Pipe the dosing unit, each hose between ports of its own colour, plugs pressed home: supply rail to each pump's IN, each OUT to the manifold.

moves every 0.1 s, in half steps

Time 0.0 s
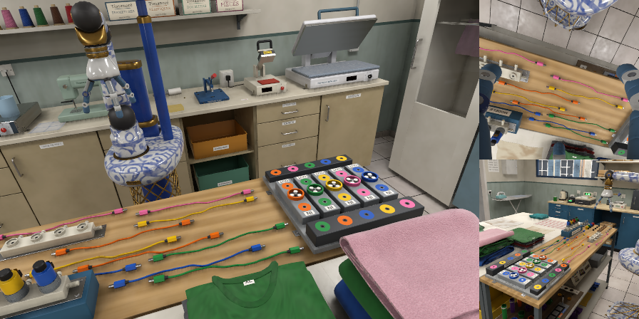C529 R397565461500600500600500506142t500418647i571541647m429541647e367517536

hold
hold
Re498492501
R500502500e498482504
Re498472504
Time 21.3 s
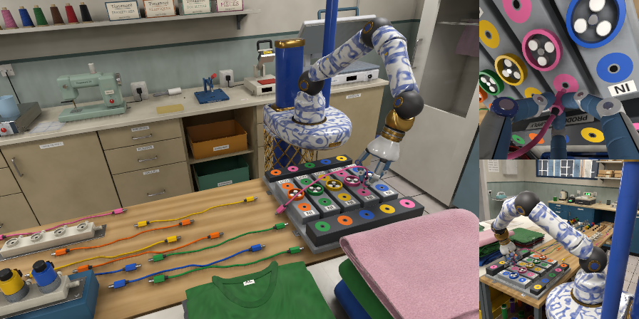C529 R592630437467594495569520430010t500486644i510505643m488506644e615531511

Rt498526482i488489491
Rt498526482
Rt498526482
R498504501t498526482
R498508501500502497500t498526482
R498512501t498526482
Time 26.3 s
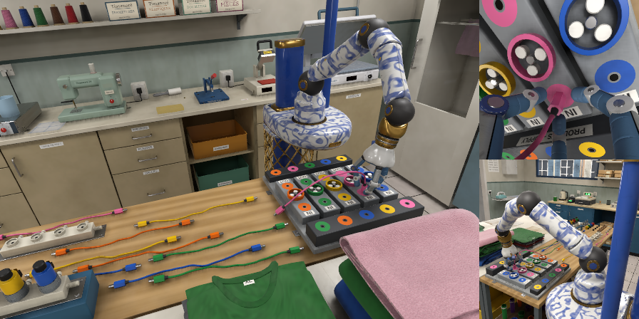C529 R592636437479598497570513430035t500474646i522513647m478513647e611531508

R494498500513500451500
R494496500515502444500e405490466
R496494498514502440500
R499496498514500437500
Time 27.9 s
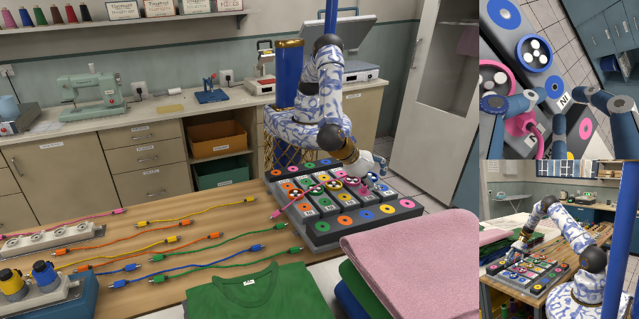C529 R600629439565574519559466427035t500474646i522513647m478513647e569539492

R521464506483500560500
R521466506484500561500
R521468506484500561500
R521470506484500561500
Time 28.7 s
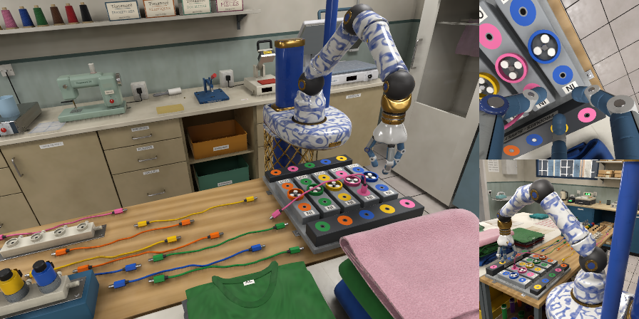C529 R605619441501600500571499430035t500474646i522513647m478513647e599520513

hold
R500500500
hold
R500498500
R500492500501508502500
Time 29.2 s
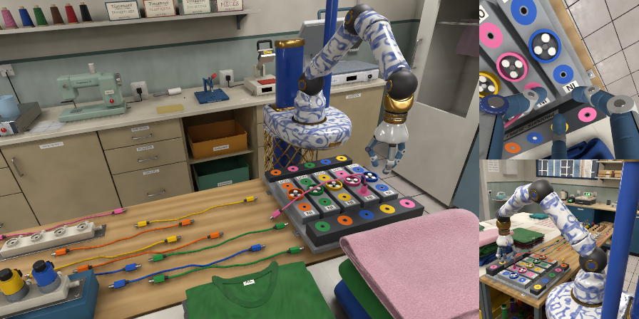C529 R606619441500600500571500430035t500474646i522513647m478513647e600520513

R500482500500520503500
R500466500498538504500
R500454500497550505500t500502500i498499500m501499500
R494452500497558505500t500504499i494497498m506496498
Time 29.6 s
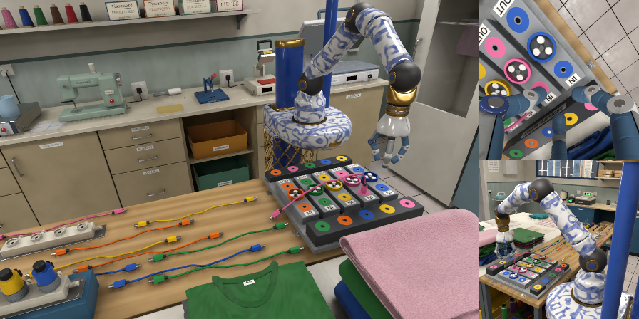C529 R605612440497600499552501415035t500475646i522513647m478513647e602519516

R486462499498560507500t500501500i499499500m501499500
R470476496497562508500
R458492494494562508500
R448500492492562507500e511508498
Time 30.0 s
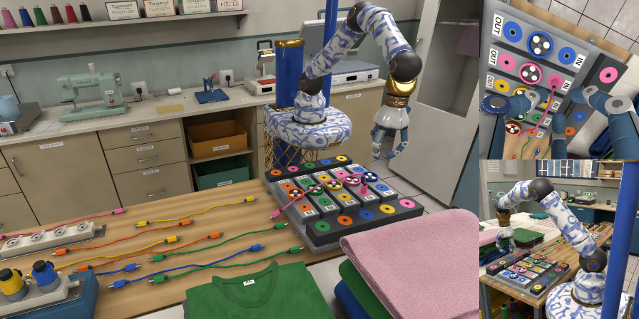C529 R600607440492600499511500401031t500476646i521512647m480511647e603518518

R444504490492562507500
R442506492492562507500
R444506493492562507500
R444506493490560506500
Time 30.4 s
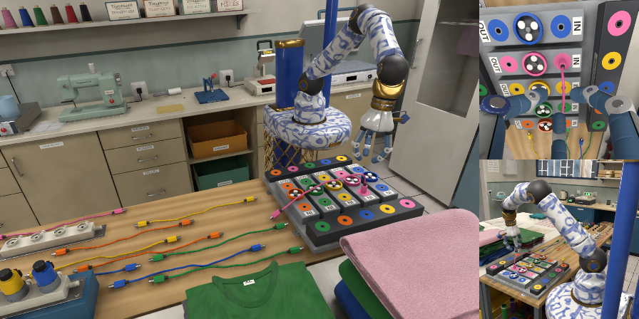C529 R588608438487599498466494406032t500476646i521512647m479512647e605521516

R445504492490560506500
R442504492490562506500
R442506492488562508500
R444506493487560506500
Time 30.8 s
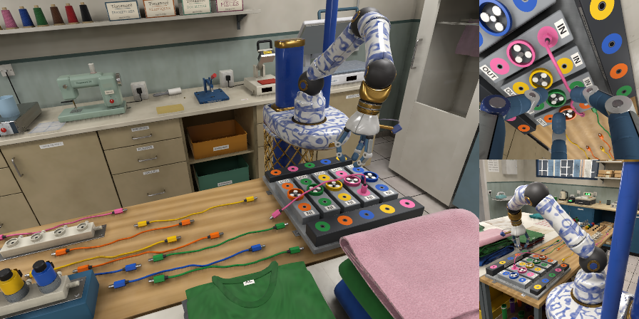C529 R576609436482598498430485430032t500476646i521512647m479512647e606523513

R445506495487560506500
R444504493485560505500e511522482
R444506490484560506500e513524481
R445506492484558506500
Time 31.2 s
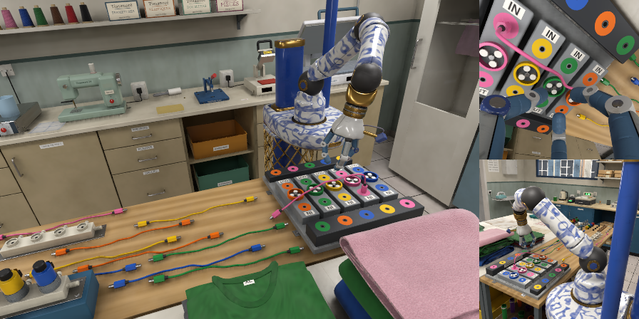C529 R564611435477597497408477469032t500476646i521512647m479512647e608527510

R444504493484558506500
R442504492482560507500
R444506490481560506500
R445506492481558506500
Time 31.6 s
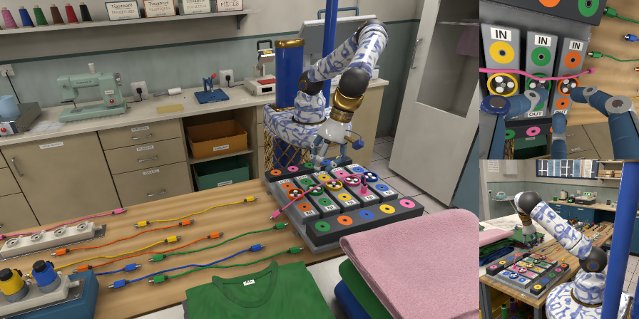C529 R552612433472596496405473513032t500476646i521512647m479512647e608532505

R444506493480558504500
R447512493478558506500
R447518493478556506500
R449524494478554506500
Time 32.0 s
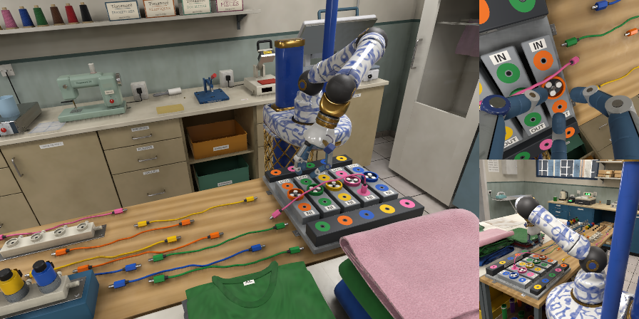C529 R542614432467594496418474550032t500476646i521512647m479512647e607538500

R455524494480550504500
R468520496484540503500
R479514497489526502500
R489508499494512502500
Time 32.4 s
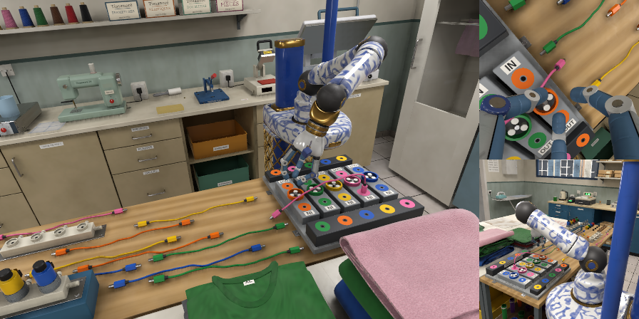C529 R533619430463593495440481578032t500476646i521512647m479512647e606544496

hold
R500500500500500500500
hold
R500500500
R493510498499496498500e497506497
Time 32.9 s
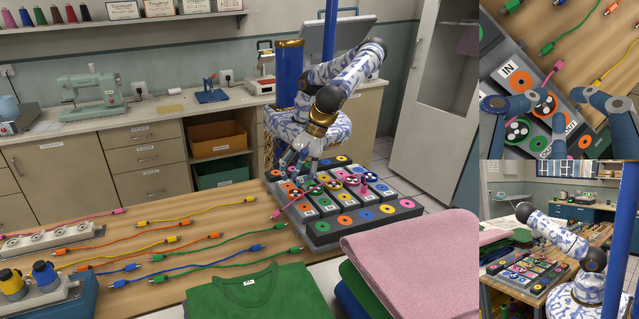C529 R533619430463593495442481579032t500476646i521512647m479512647e606544496

R486522496497494497500
R472544492495488494500
R462560490492484491500
R455570488491482489500
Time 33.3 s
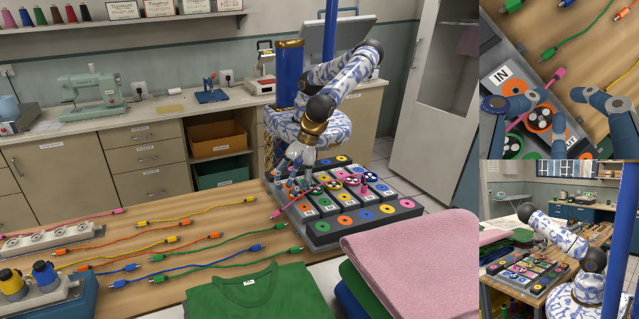C529 R528627428467594489435486575032t500476646i521512647m479512647e601545493

R458572489491482489500
R465566490492484491500
R475556493493490492500
R488544495
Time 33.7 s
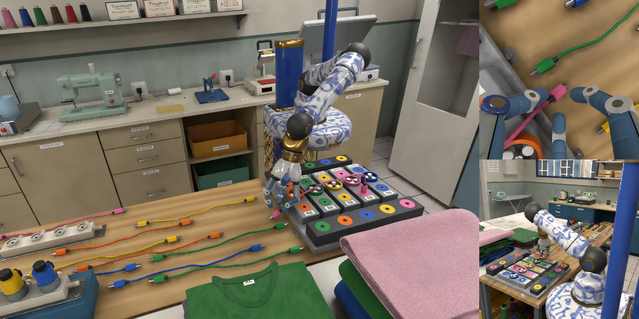C529 R521641426475595481427494568032t500476646i521512647m479512647e590547489

R495534497499498498500
R499522498
R499514498
hold
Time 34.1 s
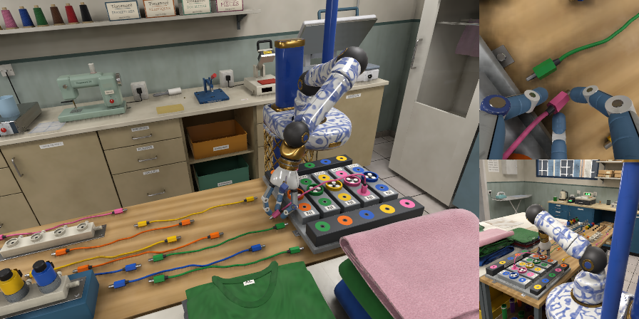C529 R520647425476595481427495568032t500476646i521512647m479512647e588549487

hold
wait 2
R500500500t500502500i497499500m503499500
Rt500503499i495497498m506497498
R499502498t500515494i481489490m520489490
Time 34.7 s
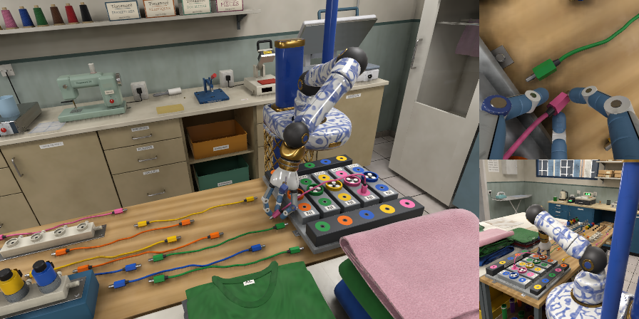C529 R520647425476595480427495568028t500478646i519511646m482511646e588549487

R500502500t500501500i499499500m501499500
R503502500t500509496i489494494m511493494
Rt500512494i487493492m514491491
R503500500t500511495i488493493m513492492
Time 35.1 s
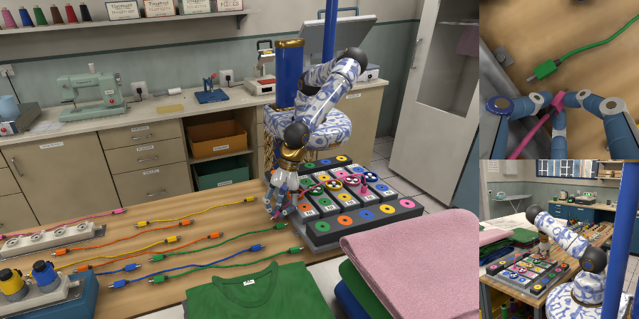C529 R520647425476595480427495568013t500483644i512507643m489507644e588550487

Rt500513494i484491491m517490490
Rt500523487i472484479m528483477
Rt500529481i467481470m533479468
R501504502i466481468m533479467
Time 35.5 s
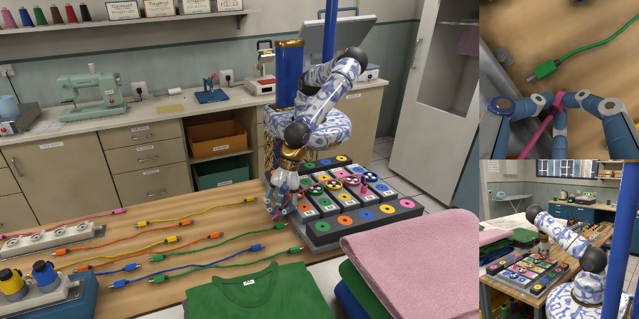C529 R520647425476595480427495568010t500485644i511506643m490507643e588549487

Ri467481469
hold
hold
R502504499
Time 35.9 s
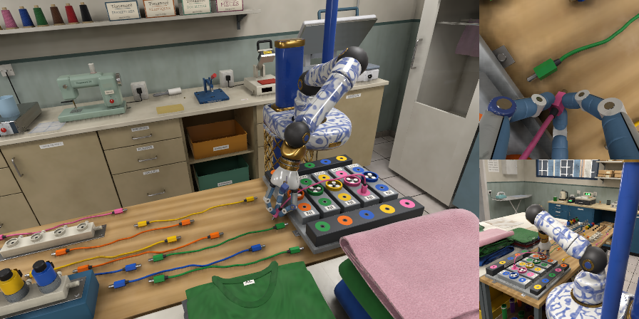C529 R520647425475595480427495568010t500486643i511506643m490507643e588549488

R502502499
R500490500
R501476502
R500460500
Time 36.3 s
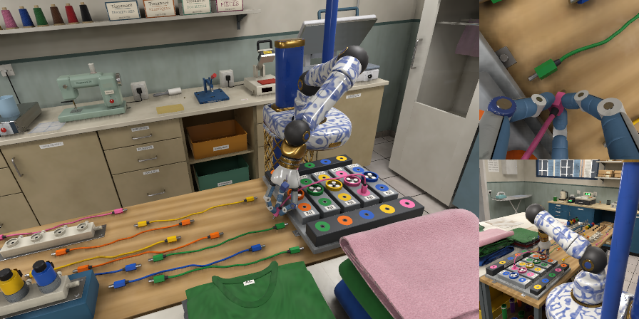C529 R521644425476595480427495568009t500486643i510506643m490507643e588548488

R500454500e509480511
R500462500e508484509
R500474500e505490506
R500486500e503496503
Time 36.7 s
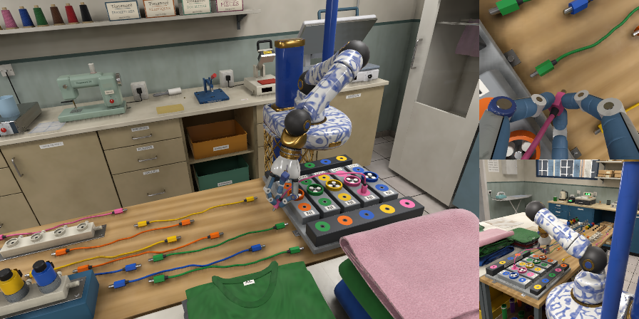C529 R521637425476595480427495568009t500486643i510506643m490507643e590545490

hold
Rm533478467
hold
R500498500
R505488496503502495500
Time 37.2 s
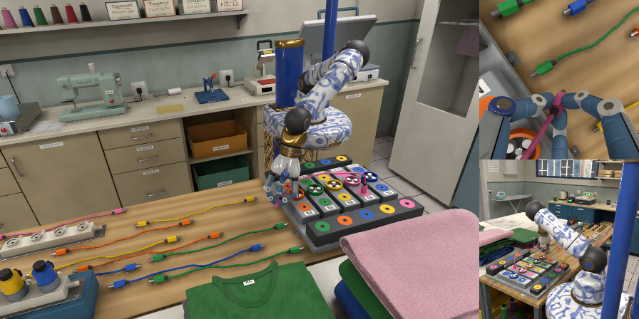C529 R521636425476595481427495568009t500486643i510506643m490507643e590545490

R508474491509506489500
R517454483518510484500
R526442478523510480500
R541444477524502482500
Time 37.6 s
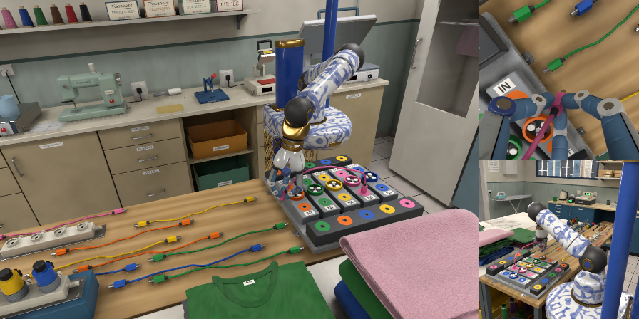C529 R525626422486599494430494571009t500486643i510506643m490507643e585546488

R556456476518490484500
R573472474512476490500i468482470m532477467
R584486472506466492500
R590492472503460492500
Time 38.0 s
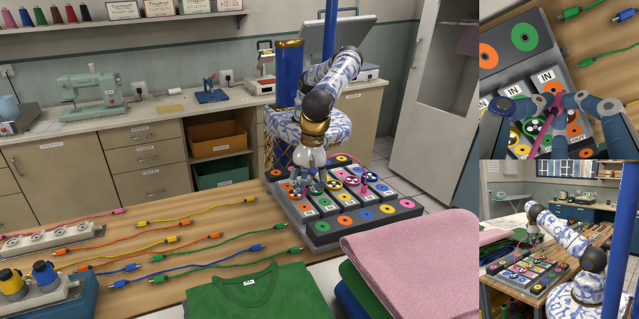C529 R541621417493600501418494557009t500486643i510506643m490507643e584548487

R588492474502458493500
R588492474500460494500
R591492474500460494500
R588492476502460493500e520512499
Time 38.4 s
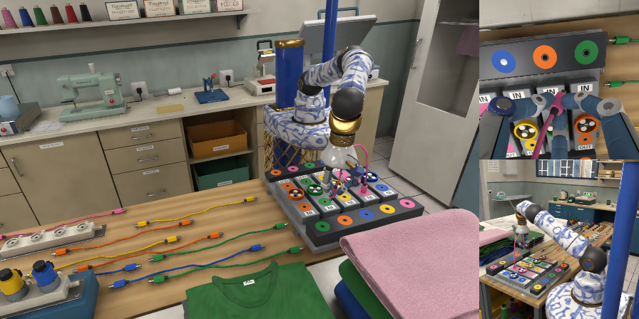C529 R560619411497600500405497530009t500486643i510506643m490507643e588548488

R585494479502456493500e518514500
R580496486500452494500e523508502
R576496493499446496500e525500507
R572498501499442498500e529492509
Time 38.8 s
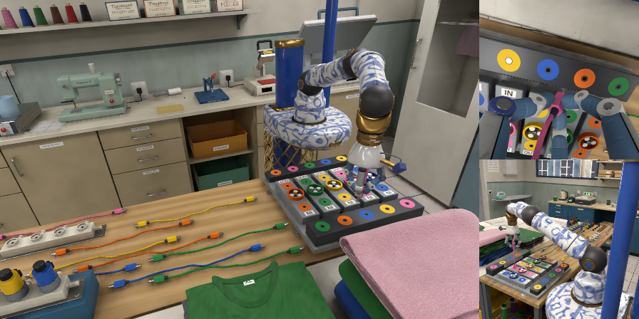C529 R577618409500600500400500494009t500486643i510506643m490507643e593550488

R571500505500440500500
R569500506500440500500
R568500505502440499500
R565498507502440499500
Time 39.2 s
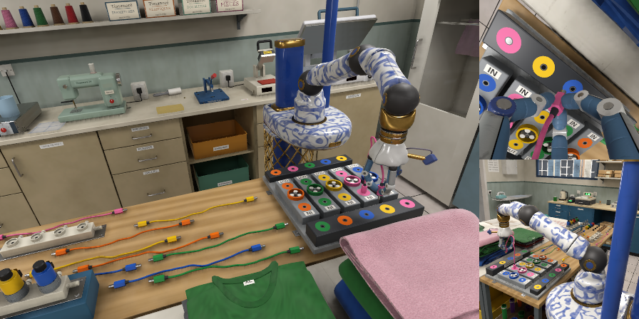C529 R591618410500600500412500452009t500486643i510506643m490507643e599549491

R562498510500438500500
R557500514499440498500
R550500515500440500500
R540500513501442504500
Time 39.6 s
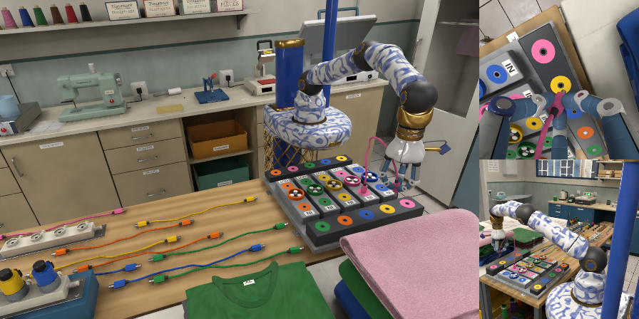C529 R602618413499600500441500419009t500486643i510506643m490507643e603546493

R535500510501442507500
R527502506502440509500
R521502506504440510500i468483470m532476466
R518504506503440513500
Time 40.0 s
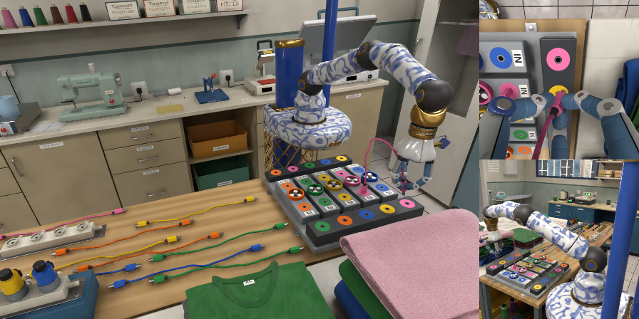C529 R608619414493600500481498402009t500486643i510506643m489507643e607546495

R518504506505442515500
R518502506507442515500e521516503
R518502503509442513500
R520504504509440513500
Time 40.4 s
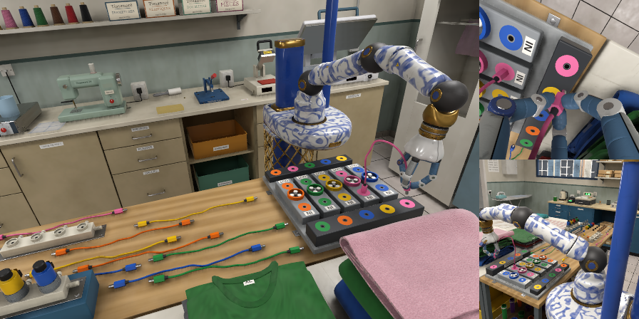C529 R611620415483598499523503403009t500486643i509506643m489506643e610548496

R518504506512440514500
R518502506512442514500
R517504504513444512500
R517508504513448512500
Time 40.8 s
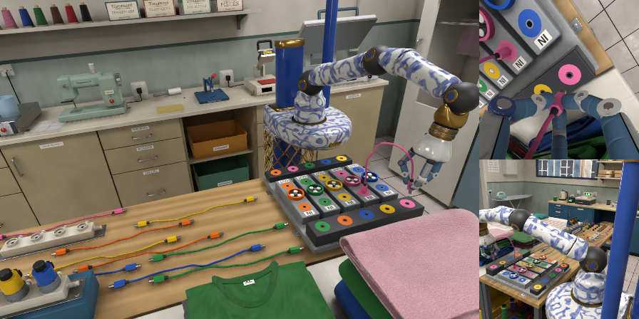C529 R614620416474596499560515422009t500486643i509506643m489506643e613551496

R514514504512458511500
R508524503508472509500
R504532502504486505500
R501528502
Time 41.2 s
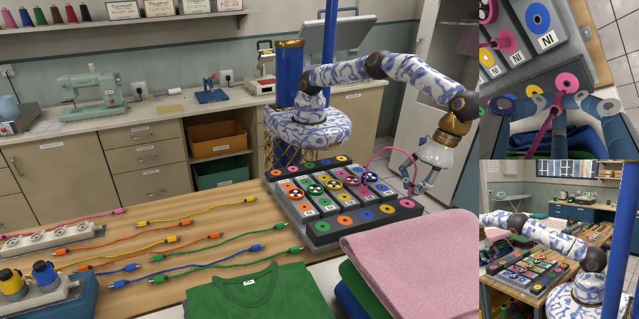C529 R616625417469595499572522434009t500486643i509506643m489506643e615554496

R500518500
R500510500
R500504500500500500500
hold
hold
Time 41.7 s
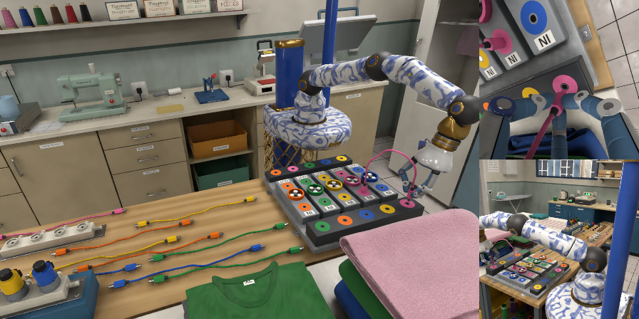C529 R616628416469595499572522434009t500486643i509506643m489506643e615555495

R498502501t499527481i468484471m533476465
R497506503
R497510503502500499500
R498512501
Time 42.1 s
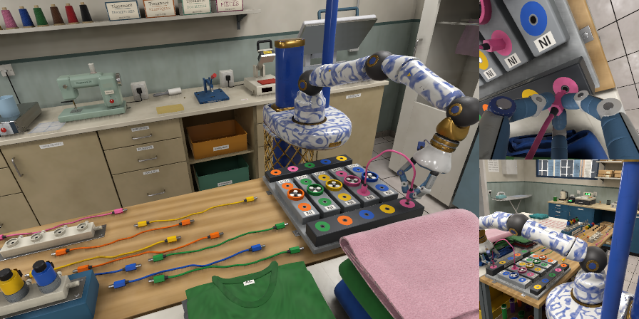C529 R616629417469595499572523434009t500486643i509506643m489506643e615555495

R500514500
R500512500
R500508500
R498506501
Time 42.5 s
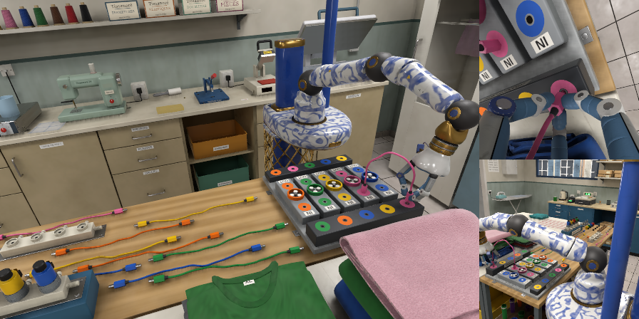C529 R616631417470595499572522435009t500486643i509506643m489506643e615556495

hold
hold
hold
R499506498
R499510498
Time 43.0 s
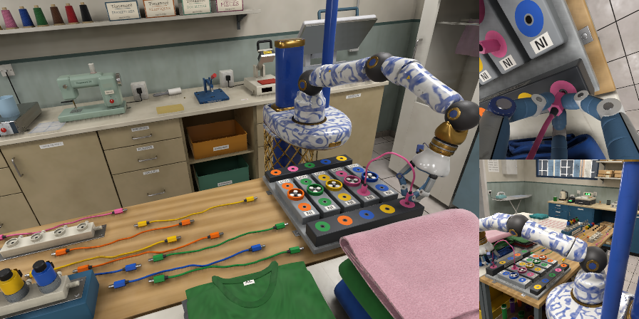C529 R616631417470595499572522435009t500486643i509506643m489506643e615556495

R498514501t499527481i469484472m533476464
R498520501
R499524498
R497526500
